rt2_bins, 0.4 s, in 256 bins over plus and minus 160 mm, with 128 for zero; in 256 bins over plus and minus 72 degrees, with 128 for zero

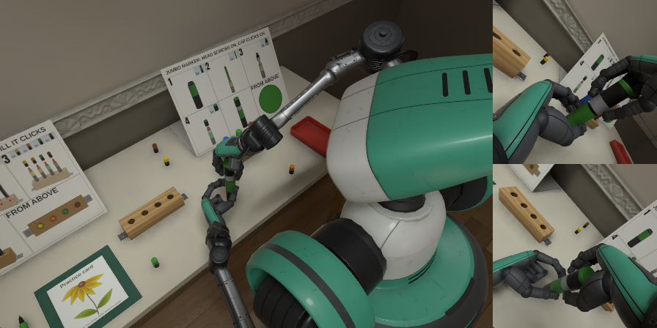R 460 25 923, -1 -1 -100, 96 27 -1, 28, tips 15 22 125, 25 66 126, 6 64 126, -10 43 56, -22 42 51. L 456 31 868, 26 -97 0, -97 -26 0, 23, tips 16 -28 124, 25 -65 125, 8 -65 125, -11 -43 56, -22 -42 51. Base. Camera -38 385 1663, 50 -42 -75, -66 -75 -1

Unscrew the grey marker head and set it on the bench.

0 127 128 129 129 127 39 160 128 129 128 127 130 128 128 131 128 128 127 133 128 127 132 128 128 128 128 128 128 234 128 128 128 128 128 128 128 128 128 128 128 128 128 128 128 128 128 128
